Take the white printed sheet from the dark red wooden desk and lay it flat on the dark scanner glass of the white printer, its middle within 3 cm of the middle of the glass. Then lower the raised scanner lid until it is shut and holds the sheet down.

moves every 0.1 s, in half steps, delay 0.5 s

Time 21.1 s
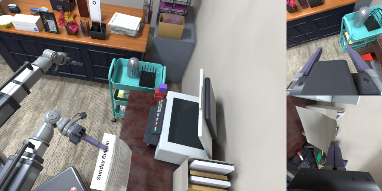C554 R477680312590520461521402497000e416667312 L404715464522576561594500466080e382667403

R584488596499462496500
R582494598500460498500
R578498599500458500500
R574498598500456500500
R572498596500456500500
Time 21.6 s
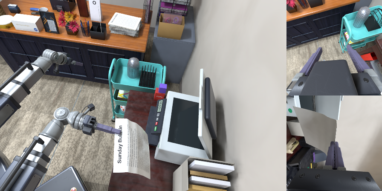C554 R493668328598501481501400500000e425667317 L404715464522576561594500466080e382667403

R567498593500456500500
R562500587500456500500
R557500582500458500500
R552500577500458500500
R546498572500458500500
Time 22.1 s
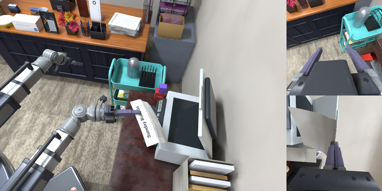C554 R512667352599500514500400500000e441667321 L404715464522577561594500466080e382667403

R542498564500456500500
R537498557500458500500
R534498549500458500500
R529498544502458500500
R526498536500458502500
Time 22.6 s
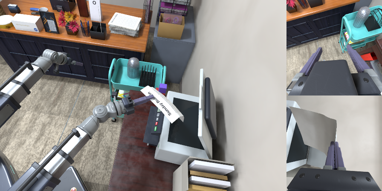C554 R526667373588500547500400500000e459667323 L404715464522577561594500466080e382667403

R522500525498458500500
R520518499490464502500
R519538469480472503500
R521562440469486507500
R522576424463496508500
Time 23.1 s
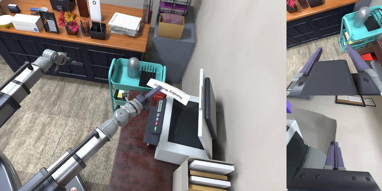C554 R535667386567500574500400500000e478667320 L404715464522577561594500466080e382667403

R523584411459500510500
R522582407459500508500
R521574412463502508500
R516564421467502507500
R510550438475502506500
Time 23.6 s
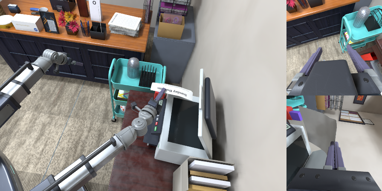C554 R540676381548514587502401515000e491667309 L404715464522577561594500466080e382667403

R507534452481502505500
R504518475
hold
hold
hold
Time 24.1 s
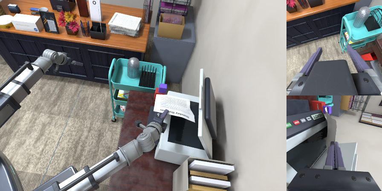C554 R545694361547542578508410543000e495667297 L404715464522577561594500466080e382667403

hold
hold
R498498498
R496498501
hold
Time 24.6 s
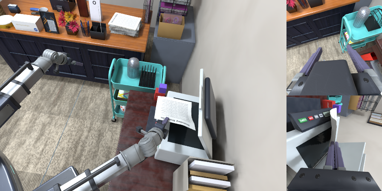C554 R545697356547548575510413549000e495667296 L404715464522577561594500466080e382667403

hold
hold
R500500498
R500508498e500508500 L500506500e500508500
R500522498e500524500 L500522500e500524500
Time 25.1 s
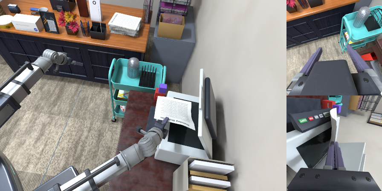C554 R545697357547548575510413549000e495667296 L404715464522577561594500466080e382667403

R500540500e500540500 L500540500e500540502
R500554500e502548502 L500554498e501548504
R500564500e503550504 L500562498e501550508
R500560498e503550504 L500558498e501550506
R500556498e502550502 L500556500e501550504
R500554498e500550500 L500556498e500550502
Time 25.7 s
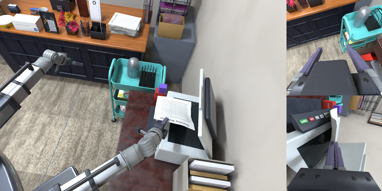C554 R545700357547548575510413549000e495671296 L404718465522577561594500466080e382671403

R500552498e500550500 L500552500e500550500
R500542500e498550498 L500542500e497550494
R500524500e498534498 L500526500e497534494
hold
R500498498
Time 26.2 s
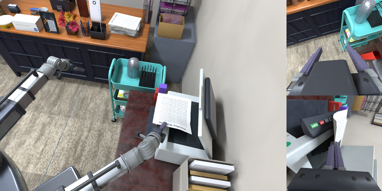C554 R545713357546549574511414550000e495684297 L404731464521578559594500466080e382684404

L500496498
hold
hold
R515498492
R532498483
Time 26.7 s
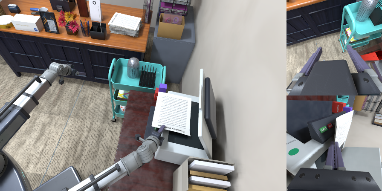C554 R545721357547547575510413549000e495691296 L404739465522576561594500466080e382691403

R548498472
R558500467
R561498464
R561498462
R553498463
R546498469
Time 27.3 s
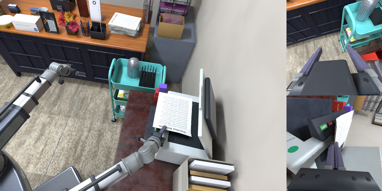C554 R549720355547548575510413549000e500691294 L404739464522577561594500466080e382691403

R534498474
R524498482
hold
hold
R502500498
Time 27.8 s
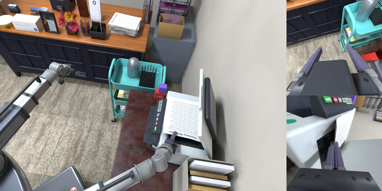C554 R562720346546548575510413549000e512691288 L404739464522577561594500466080e382691403

hold
hold
R502500498500500500513
hold
hold
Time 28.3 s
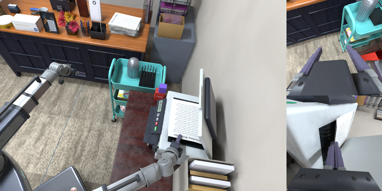C554 R566720344546547575510413549000e515691286 L404739464522577561594500466080e382691403

hold
hold
hold
R495498497
R490498485
